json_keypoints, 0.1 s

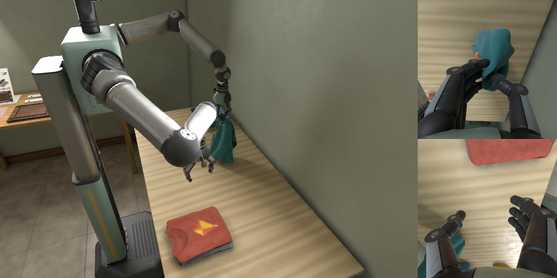R 364 -274 176, 1 0 -100, -100 0 -1, 82, tips 0 -51 145, 23 49 146, 0 49 146, -23 49 147. L 580 -2 270, 1 -1 -100, 100 -1 1, 1, tips 0 7 143, 23 -5 145, 0 -12 147, -23 -5 144. Base. Camera 131 -1022 897, 28 77 -57, 94 -34 0
{"right": {"points": [362.7, -274.9, 295.6, 414.9, -274.4, 176.1, 312.7, -274.2, 175.1], "thumb": [0.0, -50.9, 144.5], "index": [23.0, 49.1, 146.3], "middle": [0.0, 49.0, 146.4], "ring": [-23.0, 48.7, 146.9]}, "left": {"points": [578.5, -1.2, 390.4, 590.1, -2.0, 270.5, 568.9, -1.9, 270.3], "thumb": [0.0, 6.6, 142.7], "index": [23.0, -5.0, 144.7], "middle": [0.0, -12.3, 147.2], "ring": [-23.0, -4.7, 144.4]}, "base": [0.0, 0.0, 0.000]}

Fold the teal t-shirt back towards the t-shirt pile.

{"right": {"points": [362.4, -273.3, 294.6, 414.5, -272.8, 175.1, 312.6, -272.6, 174.2], "thumb": [0.0, -49.9, 144.5], "index": [23.0, 49.1, 146.2], "middle": [0.0, 49.1, 146.8], "ring": [-23.0, 48.6, 147.2]}, "left": {"points": [574.8, -1.6, 385.5, 585.9, -2.4, 265.6, 565.9, -2.3, 265.5], "thumb": [0.0, -1.1, 138.9], "index": [23.0, -4.2, 143.6], "middle": [0.0, -2.6, 143.8], "ring": [-23.0, -3.9, 144.5]}}
